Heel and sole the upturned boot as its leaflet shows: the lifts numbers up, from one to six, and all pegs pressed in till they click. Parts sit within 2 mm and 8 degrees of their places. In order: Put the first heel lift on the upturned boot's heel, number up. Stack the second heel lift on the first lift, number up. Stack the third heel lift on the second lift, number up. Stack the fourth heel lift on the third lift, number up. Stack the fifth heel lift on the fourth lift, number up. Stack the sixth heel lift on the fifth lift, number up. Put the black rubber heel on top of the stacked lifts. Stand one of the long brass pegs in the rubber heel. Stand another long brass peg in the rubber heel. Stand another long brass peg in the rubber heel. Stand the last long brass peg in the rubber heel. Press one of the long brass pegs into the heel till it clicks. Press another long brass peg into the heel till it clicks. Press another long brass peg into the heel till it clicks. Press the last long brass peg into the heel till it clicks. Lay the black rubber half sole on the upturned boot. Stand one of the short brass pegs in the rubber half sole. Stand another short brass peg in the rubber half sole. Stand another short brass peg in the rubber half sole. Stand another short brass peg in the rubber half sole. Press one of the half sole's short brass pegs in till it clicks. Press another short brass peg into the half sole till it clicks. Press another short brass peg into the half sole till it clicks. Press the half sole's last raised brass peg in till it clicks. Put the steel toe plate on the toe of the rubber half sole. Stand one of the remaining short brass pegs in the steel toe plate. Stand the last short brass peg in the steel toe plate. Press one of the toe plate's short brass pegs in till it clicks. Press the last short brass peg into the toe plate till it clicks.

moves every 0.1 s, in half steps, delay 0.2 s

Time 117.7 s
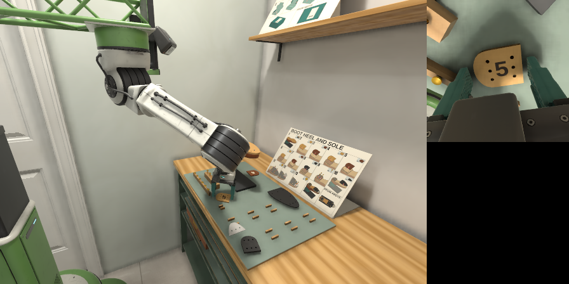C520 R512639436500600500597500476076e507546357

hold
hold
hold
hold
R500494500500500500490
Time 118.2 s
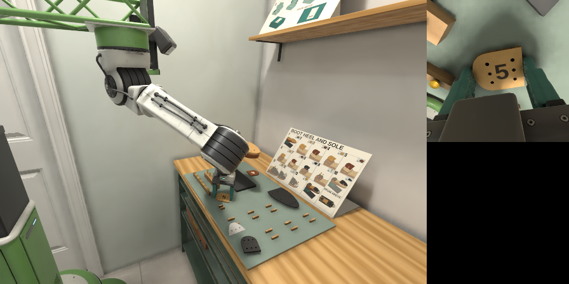C520 R512640436500600500597500476066e506547357

R500472502500502500490
R500444504500506500490
R501410512500514500500e516452493
R501386516500522500500e518442495
R501374520500526500500e518440499
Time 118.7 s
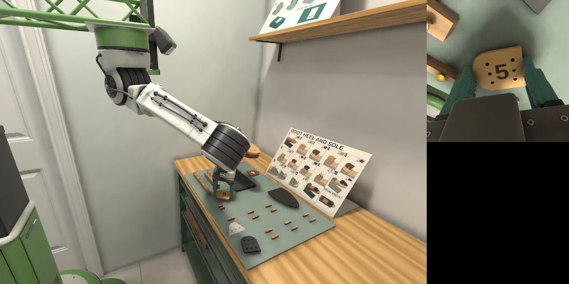C520 R512634436500600500597500474065e507544357

R501372520500528500500e518438503
R501374520500528502500e518436507
R503374522500528502500e519434513
R504378538500530502500e526434531
R505388556500532500500e533436552
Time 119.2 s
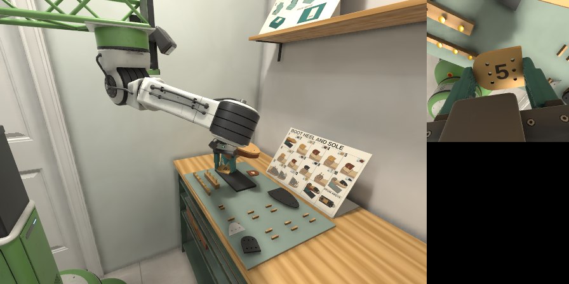C520 R512602441501600500588500453065e512528356

R510414582498534500500
R514440603500536500500
R515470621500534502500
R515492625500530500500
R513504627500526500500e523500627
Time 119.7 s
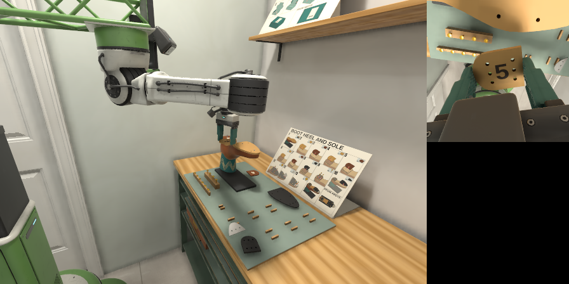C520 R515576458500600500570500429065e521514373

R515508625502526498500
R514508611502524498500
R511510594502520500500
R507520558502512500500
R506526528502506498500
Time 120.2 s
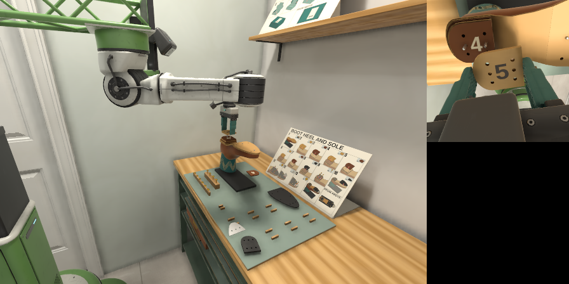C520 R518576491500600499550499414065e526515405

R502518508
hold
hold
hold
hold
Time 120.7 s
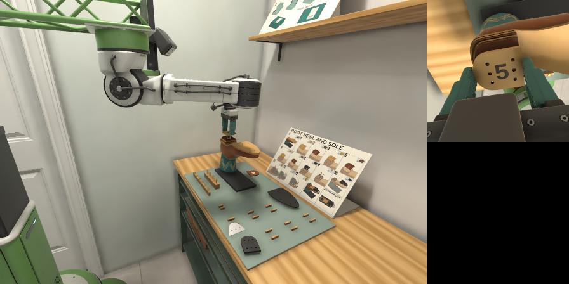C520 R519581499500600500545500411065e525518413

R500502498
R500504498
R500508500
R500510500e500498498
R500510500
R500508498
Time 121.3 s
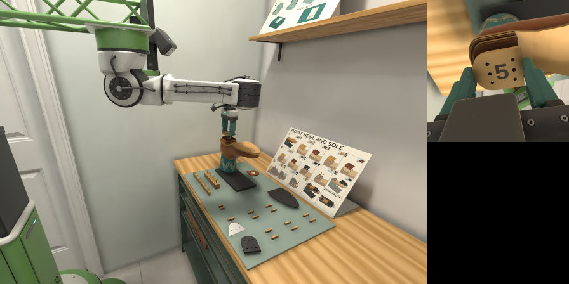C520 R519582499500600500545500411065e525519413

R498510500
R500510500
R500510500
R500510500
R498510498
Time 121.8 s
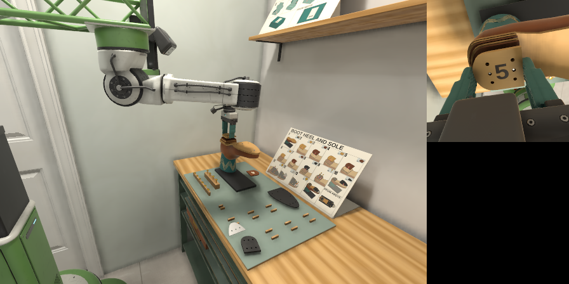C520 R519585499500600500545500411065e525520413

R498508498
R500506500500500502510
R500504500500500502509
hold
hold
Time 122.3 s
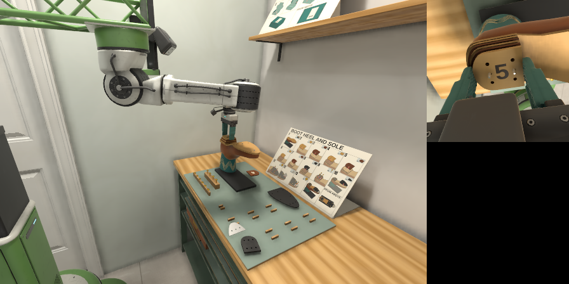C520 R519587499499600500545500411065e525521413

hold
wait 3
R500494500e500492500
R500482500e500480500
R500466500e500466500
R498456498e500458500
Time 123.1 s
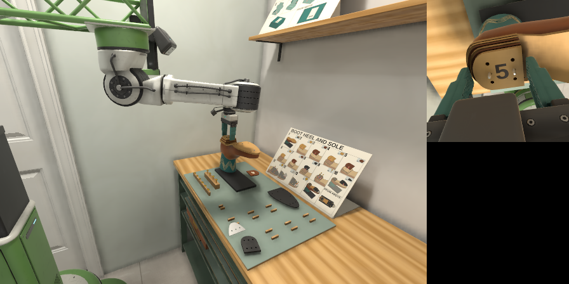C520 R519587499499600500545501411074e525521413

R498458498e500458500
R500472500e500470500
hold
hold
hold
